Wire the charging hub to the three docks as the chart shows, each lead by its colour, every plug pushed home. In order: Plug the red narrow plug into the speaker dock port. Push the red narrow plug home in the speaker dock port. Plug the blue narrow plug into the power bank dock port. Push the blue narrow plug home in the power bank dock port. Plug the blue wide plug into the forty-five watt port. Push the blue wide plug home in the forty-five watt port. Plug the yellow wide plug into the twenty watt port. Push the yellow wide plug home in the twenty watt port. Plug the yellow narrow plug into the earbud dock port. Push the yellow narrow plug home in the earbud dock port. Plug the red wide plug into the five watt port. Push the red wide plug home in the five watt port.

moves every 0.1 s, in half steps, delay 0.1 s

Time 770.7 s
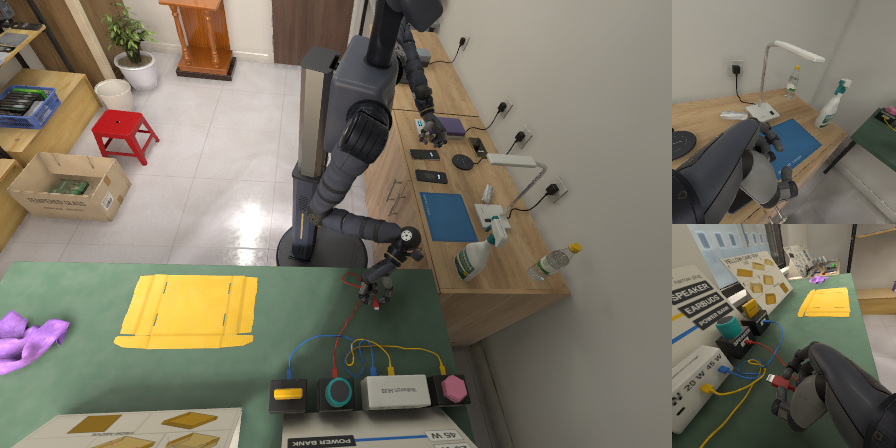C554 R559709331509569428401499487005t519533607i518559608m506545562r490544555l478543550e515702406 L618688493475564427405500532013t518473606i517433608m506456574r490460566l479461560e574622599

R572516443513506499500e592502447
R559518436513506501500t500511494i502488493m500500501r500499501
R541514448511504500500t501513493i503486491l501500500
R525508467507504499500t501515492i503485490
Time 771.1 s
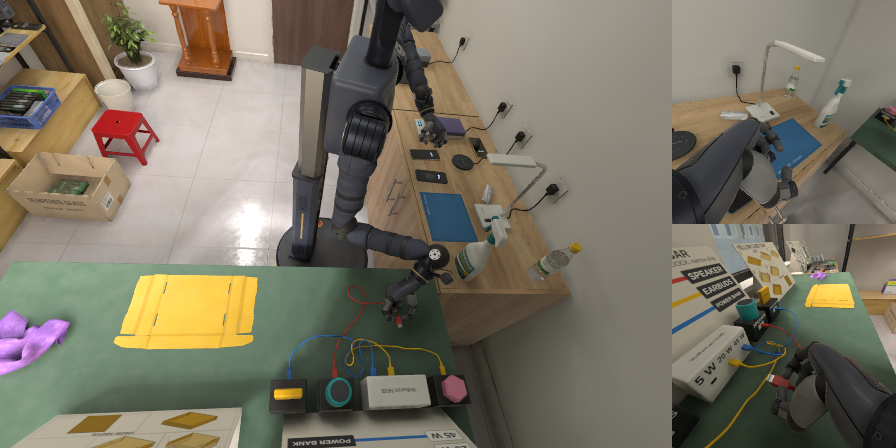C554 R575713320505575434400499492005t519533607i518559608m506545562r490544555l477542551e535703395 L618688493475564427405500532013t518473606i517433608m506456574r490460566l479461560e574622599

R511502485
Rt500510494i502489493m500500499r500501499
Rt500509495i501490494
hold
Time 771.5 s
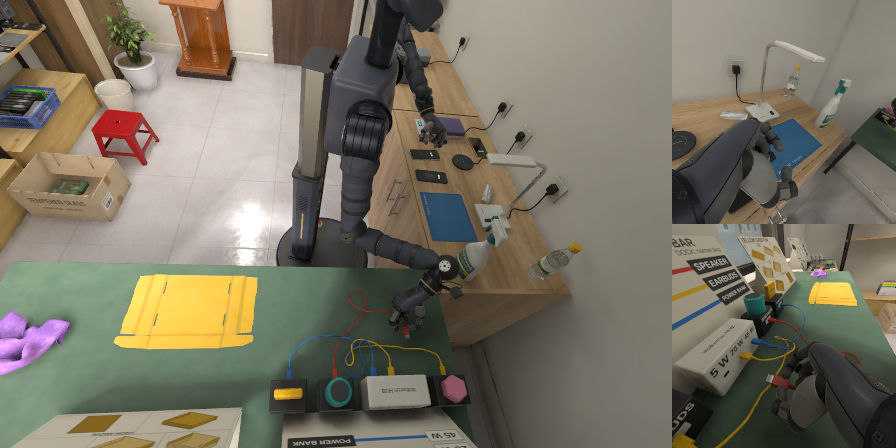C554 R579714315504577436400500493005t519533607i519559608m506545562r490543556l478542551e540702391 L618688493475564427405500532013t518473606i517433608m506456574r490460566l479461560e574622599

hold
hold
R501510481506500500500
R502520460514500502500
